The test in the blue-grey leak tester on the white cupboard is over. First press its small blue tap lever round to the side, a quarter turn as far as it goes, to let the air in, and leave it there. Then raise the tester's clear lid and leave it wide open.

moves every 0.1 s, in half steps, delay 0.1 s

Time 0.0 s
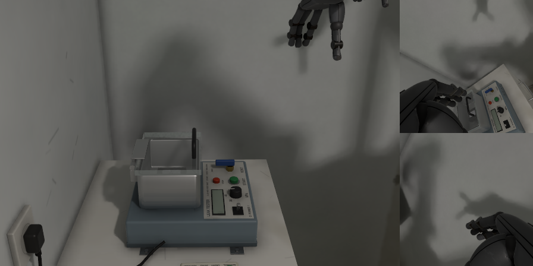C524 R607536524500600500465500594080t513490603i518589604m503590605r489590602e667442466 L555542436500600500534500406080t513510603i518411604m503411605r489410602e590435375

hold
R500502500 L500502500e500504500
R500510500e500512500 L500512500e500512500
R500524500e500524500 L500524500e500524500
R500534500e500536500 L500534500e500534502
R502544500e498542500 L500544500e494548491
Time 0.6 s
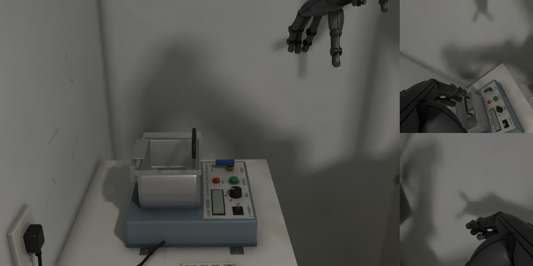C524 R607539523500600500465500594080t513490603i518589604m503590605r489590602e667445466 L555546436500600500534500406080t513510603i518411604m503411605r489410602e590438375

R502552500e494546499 L500552500e483566466
R500548500e496544499 L502548500e490558478
R500540498e500542500 L500542498e498544498
R500538500e500540500 L500540500e501538504
R502542502e500542500 L502540502e498542498
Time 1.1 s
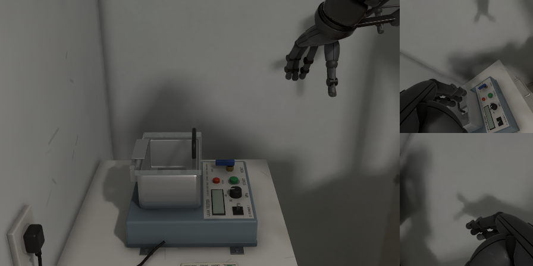C524 R607552523500600500465500594080t513490603i518589604m503590605r489590602e666456466 L555558436500600500534500406080t513510603i518411604m503411605r489410602e588451371

R500542500e498542500 L502542502e497546493
R500538498e500540500 L500540500e500540502
R500540498e500540500 L500540498e503538506
R502540500e500542500 L500540500e502540502
R502540502e502542500 L502540502e503540504
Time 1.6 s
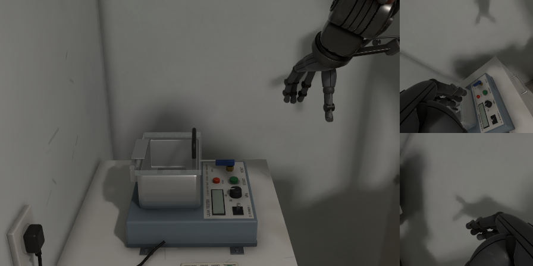C524 R607563523500600500465500594080t513490603i518589604m503590605r489590602e666468466 L555570436500600500534500406080t513510603i518411604m503411605r489410602e588463371

R500542500e500542500 L500540500e503540504
R500542500e500542500 L500542500e500542500
R500542498e500542500 L500542500e500542500
R500540498e502542500 L500540500e500540502
R500538500e502540502 L500538500e505536507
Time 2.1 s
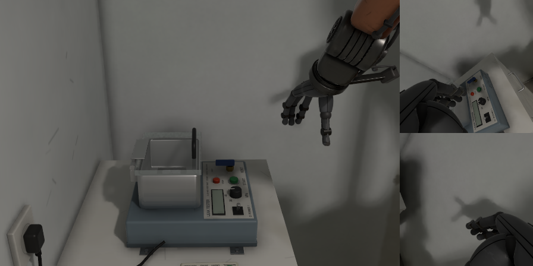C524 R607575523500600500465500594080t513490603i518589604m503590605r489590602e666479466 L555581436500600500534500406080t513510603i518411604m503411605r489410602e588474371

R502530502e508538500 L500532500e515522528
R502518502e508526500 L502520500e515510528
R502508500 L502508500
R500500500
hold
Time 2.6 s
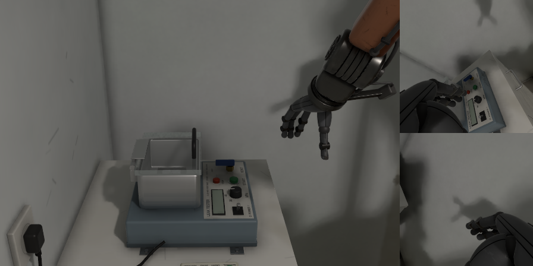C524 R607580524500600500465500594080t513490603i518589604m503590605r489590602e667487466 L556587436500600500534500406080t513510603i518411604m503411605r489410602e591480376

hold
hold
L494504511t500495501i500505501m500506500r500506500
L486508525t500489501i500512501m500512500r500512500
L476516545500502502500t500488501i500513501m500512500r500512500
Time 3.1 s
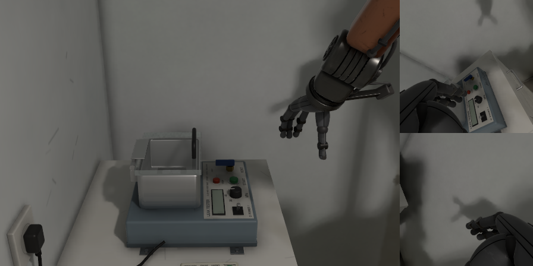C524 R607580524500600500465500594080t513490603i518589604m503590605r489590602e667487466 L555587438499600500534500406080t513508604i518414605m503414605r490413602e589480375

L467522561500504502500t500488500i500511500m500512500r500512500
L461526573500504502500t500489500i500511500m500512500r500512500
L459528583t500489500i500510500m500511500r500511500
L460530587498504502500t500491500i500504500m500503500r500506500
L458532587t500499500i500502500m500502500
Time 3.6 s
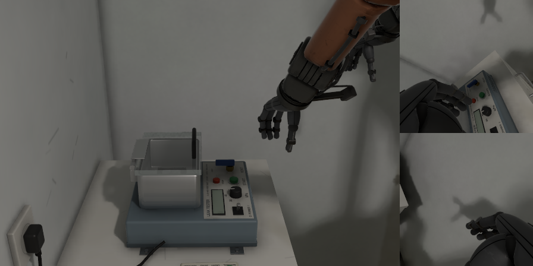C524 R607580524500600500465500594080t513490603i518589604m503590605r489590602e667487466 L545594456498600500532500405045t513490605i518433606m503432605r490432602e570497373

L457532585501504504500t500493499i500506499m500503499r500501500e437572544
L457532584501504504500t501479496i500514498m500508499e444574549
L458532581501504504500t500497500i500502500m500501500r500501500
L459534583501504504500t500505501i500496501m500499501
L458538581501504504500
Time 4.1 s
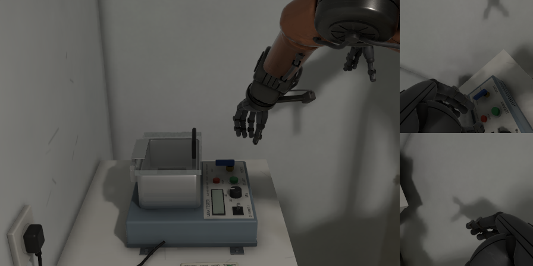C524 R607580523500600500465500594080t513490603i518589604m503590605r489590602e667487466 L533603479496600500528501404027t513478604i518440605m503436605r490434602e554516388

L460540579501504504500i500496500m500499500
L464540570501504504500
L470538557e486566545
L479530539498502502500e492554532
L488522523e496536521
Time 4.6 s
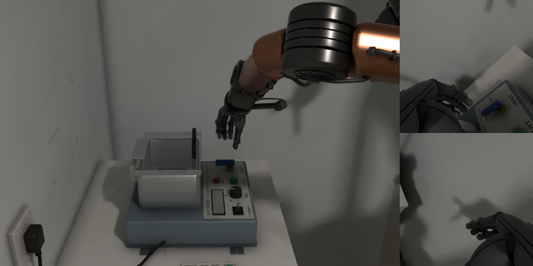C524 R607581524500600500465500594080t513490603i518589604m503590605r489590602e667487466 L524613498494600500525501403039t513486605i518434605m503434605r490434602e547533404

L494512511e499514515
hold
hold
hold
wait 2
L500496500
